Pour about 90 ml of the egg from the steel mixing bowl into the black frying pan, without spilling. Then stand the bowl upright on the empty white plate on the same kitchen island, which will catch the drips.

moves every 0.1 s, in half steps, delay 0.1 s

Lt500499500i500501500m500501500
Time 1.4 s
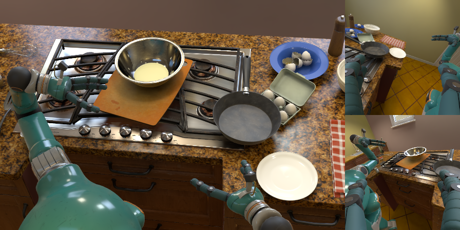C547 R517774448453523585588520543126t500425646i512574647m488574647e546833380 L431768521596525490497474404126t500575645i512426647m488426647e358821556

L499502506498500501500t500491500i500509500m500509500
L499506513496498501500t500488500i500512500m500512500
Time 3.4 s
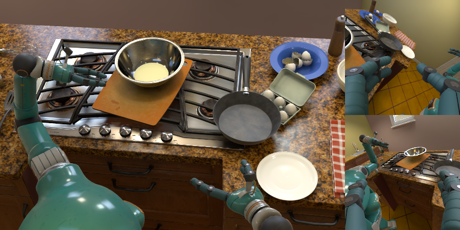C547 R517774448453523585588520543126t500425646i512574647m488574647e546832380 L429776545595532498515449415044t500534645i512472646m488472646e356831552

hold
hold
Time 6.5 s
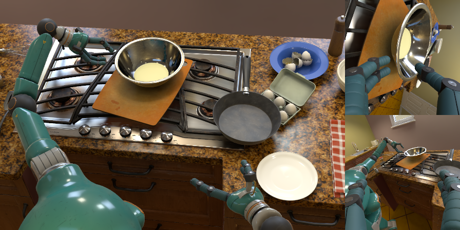C547 R517774448453523585588520543126t500425646i512574647m488574647e546832380 L420815622580560504560420503044t500531646i512470647m488470647e355815555

L500500500
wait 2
Le491484497
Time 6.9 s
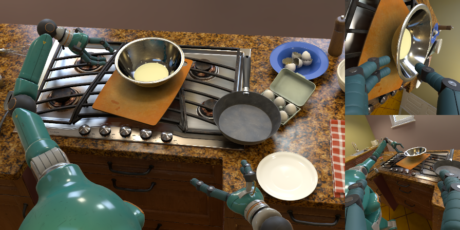C547 R517774448453523585588520543126t500425646i512574647m488574647e546832380 L420815622580560505560420503044t500531646i512470647m488470647e355815555

Le484472494
Le480462492
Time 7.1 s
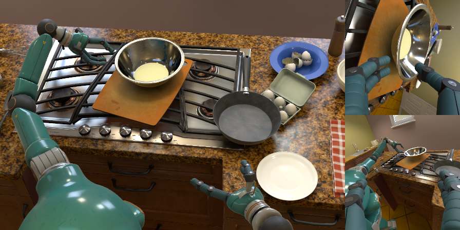C547 R517774448453523585588520543126t500425646i512574647m488574647e546832380 L421815622580560504560420503044t500531646i512470647m488470647e354813555

L497500499e482466491
Le483462492
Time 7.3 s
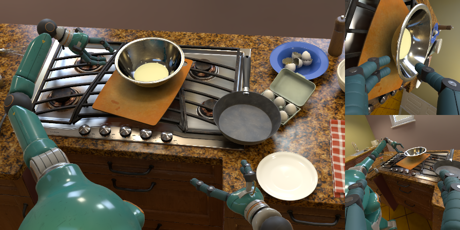C547 R517774448453523585588520543126t500425646i512574647m488574647e546833380 L421815622580560504560420503044t500531646i512470647m488470647e352809554

hold
L500502500498500501500
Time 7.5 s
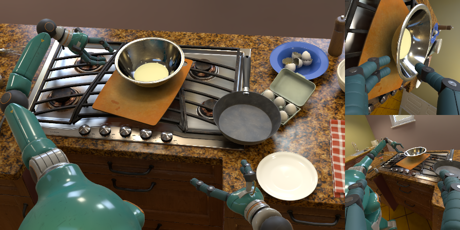C547 R517774448453523585588520543126t500425646i512574647m488574647e546832380 L420815622580560505560420503044t500531646i512470647m488470647e350805553

hold
hold
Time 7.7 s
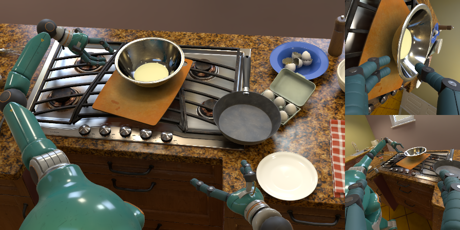C547 R517773448453523585588520543126t500425646i512574647m488574647e546832380 L420815622580560504560420503044t500531646i512470647m488470647e350804553

hold
hold
L504506502
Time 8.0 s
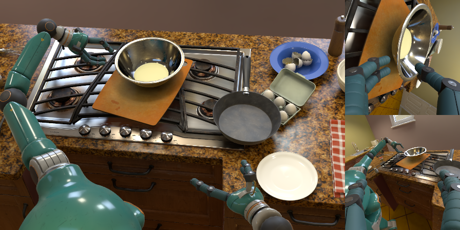C547 R517774448453523585588520543126t500425646i512574647m488574647e546832380 L420815622580560504560420503044t500531646i512470647m488470647e350804553

L508512502
L515524504
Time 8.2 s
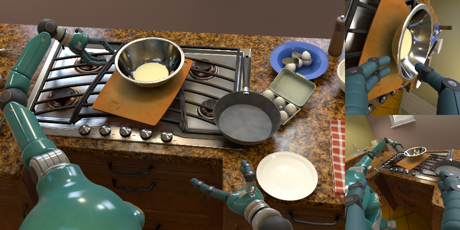C547 R517774448453523585588520543126t500425646i512574647m488574647e546832380 L421817623580560504560420503044t500531646i512470647m488470647e351805553

L519534506
L523542506
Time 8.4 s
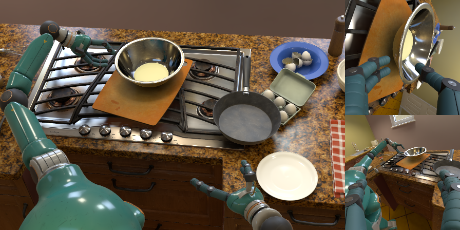C547 R517774448453523585588520543126t500425646i512574647m488574647e546832380 L423820623580560504560420503044t500531646i512470647m488470647e351806553

L527546504
L528546503
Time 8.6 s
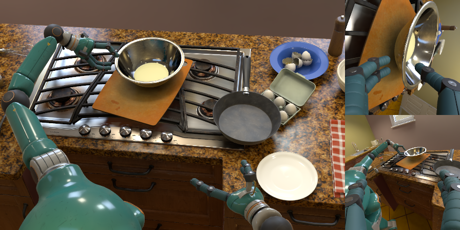C547 R517774448453523585588520543126t500425646i512574647m488574647e546832380 L425824624580560504560420503044t500531646i512470647m488470647e352807554

L528542503t500495500i500505500m500505500
L527538501
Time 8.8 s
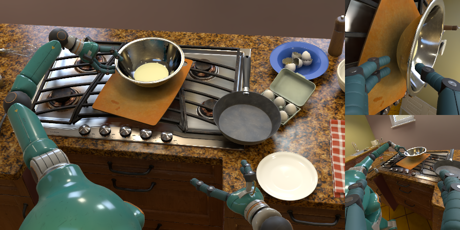C547 R517774448453523585588520543126t500425646i512574647m488574647e546832380 L429830624580561504560420503042t500531646i512471647m488471647e353810555

L524534500t500495500i500505500m500505500
L520528501t500495500i500505500m500505500
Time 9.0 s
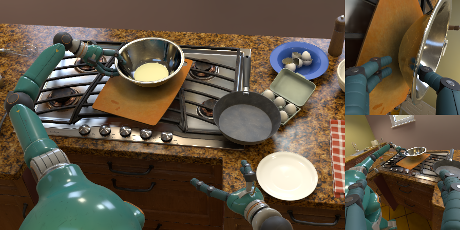C547 R517774448453523585588520543126t500425646i512574647m488574647e546832380 L431833624580560504560420503036t500527646i512474647m488474647e354811555

L518522502t500495500i500505500m500505500
L514514500t500494500i500505500m500505500
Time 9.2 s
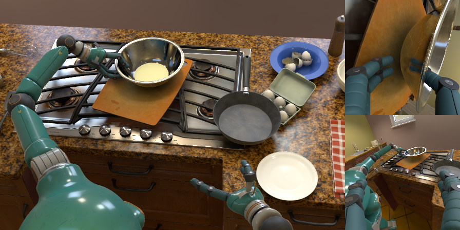C547 R517774448453523585588520543126t500425646i512574647m488574647e546832380 L434836625580561504560420503029t500524646i512477647m488477647e355814555

L507510500t500495500i500505500m500505500
L503504501t500495500i500505500m500505500
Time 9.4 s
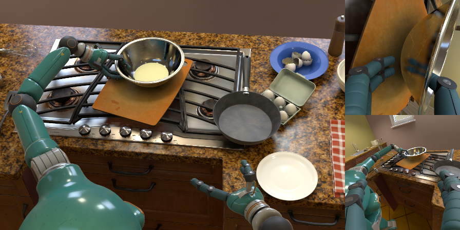C547 R517774448453523585588520543126t500425646i512574647m488574647e546832380 L435837624579561504560420503025t500521646i512479647m488479647e355814556

Lt500495500i500505500m500505500
Lt500495500i500505500m500505500
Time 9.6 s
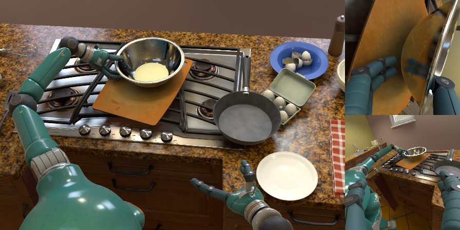C547 R517774448453523585588520543126t500425646i512574647m488574647e546832380 L435838625579561504560420503019t500518646i512482647m488482647e356814556

Lt500495500i500505500m500505500
Lt500500499i500506500m500506500
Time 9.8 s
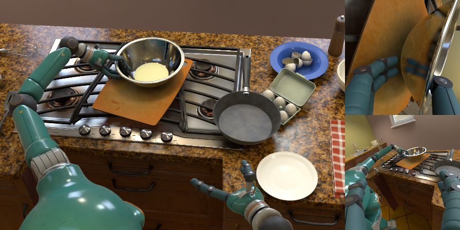C547 R517774448453523585588520543126t500425646i512574647m488574647e546832380 L435837625580560504560420503013t500516646i512486647m488486647e356814556

Li500506500m500506500
Li500506500m500506500
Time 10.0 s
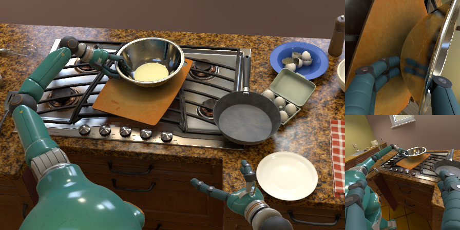C547 R517774448453523585588520543126t500425646i512574647m488574647e546833380 L435837625579561504560420503010t500517645i512489647m488489647e356814556

Li500506500m500506500
Li500501499m500501499
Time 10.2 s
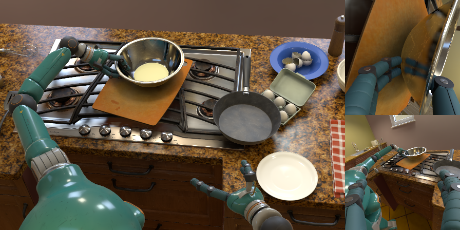C547 R517774448453523585588520543126t500425646i512574647m488574647e546833380 L435838625579561504561420503008t500517645i512491647m488491647e356814556

L500500500t500492497i500505497m500505497
Lt500480492i500514493m500514493
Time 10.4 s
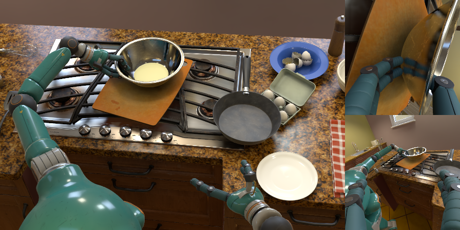C547 R517774448453523585588520543126t500425646i512574647m488574647e546833380 L435838625579561504560420503005t500516645i512494646m488494646e356814556

Lt500471484i500521488m500521488
Lt500471483i500521488m500522487
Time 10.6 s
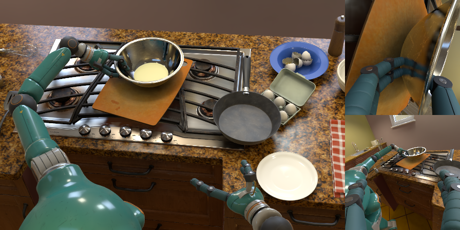C547 R517774448453523585588520543126t500425646i512574647m488574647e546832380 L435838625579561504561420503000t500512644i512497644m488496645e356814556

L498496501i500520489m500521488
L500490500t500473484
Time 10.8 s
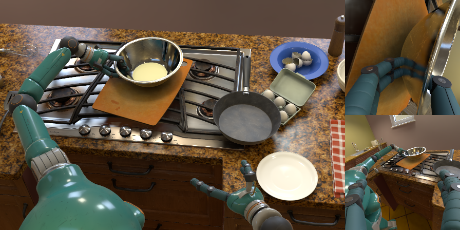C547 R517774448453523585588520543126t500425646i512574647m488574647e546833380 L435838625579561504561421504000t500512644i512497644m488496645e356814556

L500478500m500522488
L500468500
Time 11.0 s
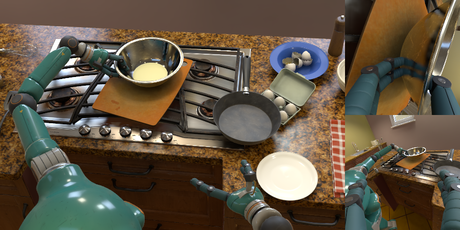C547 R517774448453523585588520543126t500425646i512574647m488574647e546833380 L435837625579561504561421504000t500512644i512497645m488496645e356814556

L500458500
L500456500
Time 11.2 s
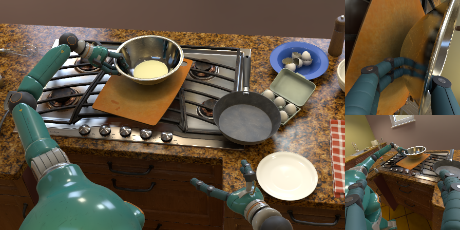C547 R517774448453523585588520543126t500425646i512574647m488574647e546832380 L435832625579562504562421504000t500512644i512496645m488496645e356811556

L500452500499500496500
L500454500
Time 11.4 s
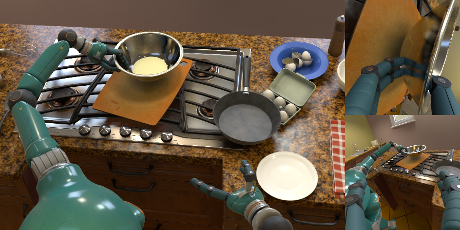C547 R517774448453523585588520543126t500425646i512574647m488574647e546832380 L435827625579561504561421504000t500512644i512496645m488496645e356808556

L500458500501500494500
L500466500
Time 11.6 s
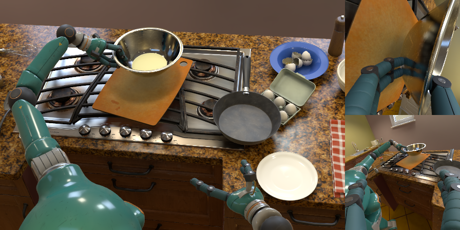C547 R517774448453523585588520543126t500425646i512574647m488574647e546832380 L435823625579561504561421504000t500512644i512496645m488496645e357807557

L500476500
L501484502
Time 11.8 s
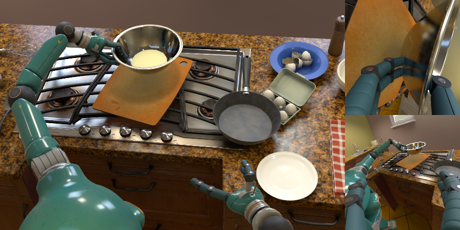C547 R517774448453523585588520543126t500425646i512574647m488574647e546832380 L435820625580560504560420504000t500512644i512496645m488496645e357806557

hold
hold
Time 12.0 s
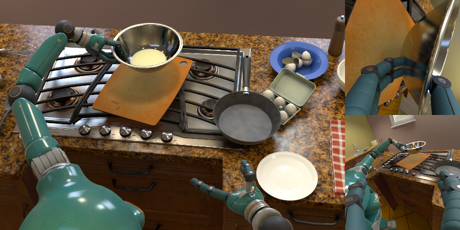C547 R517774448453523585588520543126t500425646i512574647m488574647e546832380 L435819625580560504560420504000t500512644i512496645m488496645e357805557

hold
L505496497501502497500
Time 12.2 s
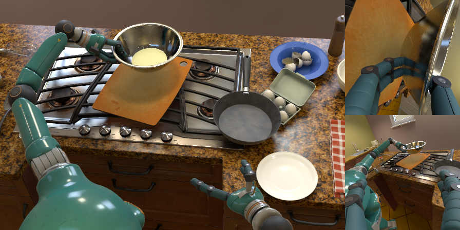C547 R517774448453523585588520543126t500425646i512574647m488574647e546832380 L435819625580560504560420504000t500512644i512496645m488496645e357805557

L512494492502504499500
L524490486503504501500
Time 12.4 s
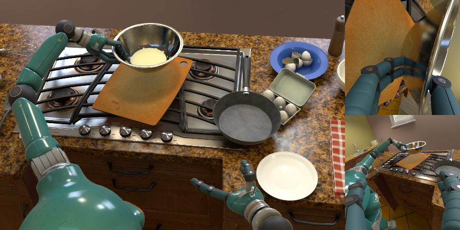C547 R517774448453523585588520543126t500425646i512574647m488574647e546832380 L436819624579561504561421503000t500512644i512496645m488496645e358804557

L536486478503506505500
L550482471504510507500
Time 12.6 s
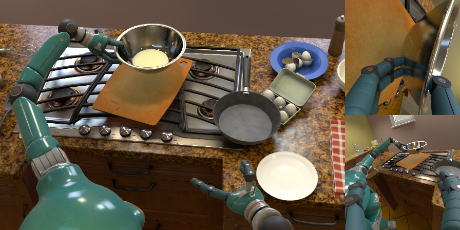C547 R517774448453523585588520543126t500425646i512574647m488574647e546832380 L439818623578562503562421501000t500512644i512496645m488496645e358804557

L561480466506512508500
L571476462507514510500
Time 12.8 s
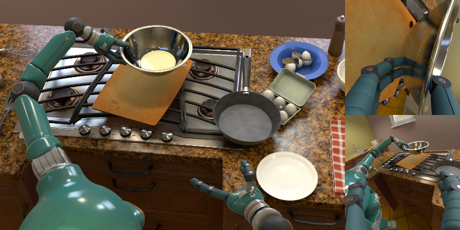C547 R517774448453523585588520543126t500425646i512574647m488574647e546832380 L444817619576565501565424497000t500512644i512496645m488496645e360802558

L575474457508514512500
L578472454509514513500
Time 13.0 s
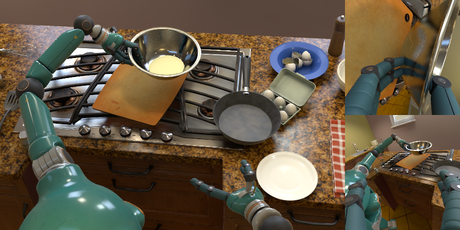C547 R517774448453523585588520543126t500425646i512574647m488574647e546832380 L452815615572569499569428492000t500512644i512496645m488496645e365800560

L578472454509514513500
L578472454509514513500
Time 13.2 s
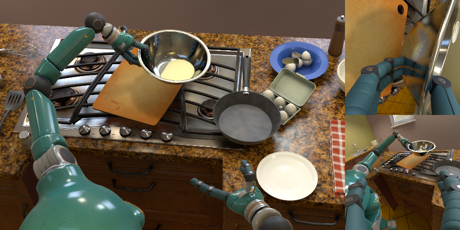C547 R517774448453523585588520543126t500425646i512574647m488574647e546832380 L460813610567574498573433486000t500512644i512496645m488496645e371800562

L578470454510514515500
L576470456510512515500
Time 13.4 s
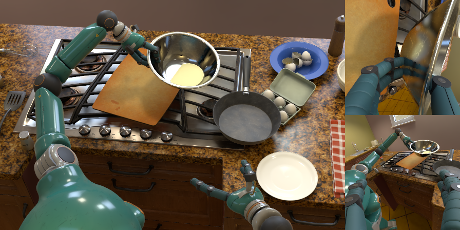C547 R517774448454523585588520543126t500425646i512574647m488574647e546832380 L470810604560580497577440479000t500512644i512497645m488496645e384799566

L573472455512512514500
L569474456513512515500
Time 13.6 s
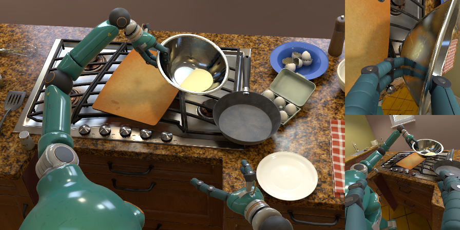C547 R517774448453523585588520543126t500425646i512574647m488574647e546832380 L477808600556583497580445475000t500512644i512497645m488496645e388798566

L566474458513510515500
L562474460512508514500
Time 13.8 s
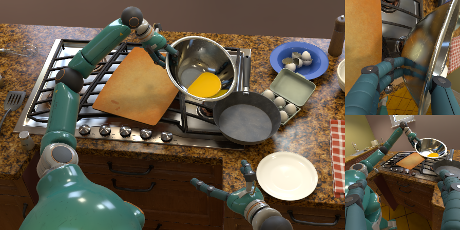C547 R517774448453523585588520543126t500425646i512574647m488574647e546832380 L484806596550587499582453469000t500512644i512497645m488496645e398796567

L557476463512508514500
L550478466512508514500
